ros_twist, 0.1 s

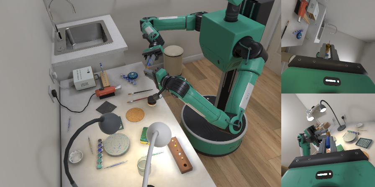R 624 87 1088, 59 80 -12, 71 -58 -39, 13. L 661 150 1082, 38 -92 -8, 18 -1 98, 16. Base. Camera 937 931 1697, -21 -71 -67, -93 35 -8

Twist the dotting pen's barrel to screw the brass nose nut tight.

right_twist: {linear: {x: -0.001, y: 0.001, z: 0.000}, angular: {x: 1.24, y: 1.67, z: -0.31}}
right_gripper: {position: 0.000}
left_twist: {linear: {x: 0.000, y: 0.000, z: 0.000}, angular: {x: 0.00, y: 0.00, z: 0.00}}
left_gripper: {position: 0.000}
cmd_vel: {linear: {x: 0.000, y: 0.000}, angular: {z: 0.00}}
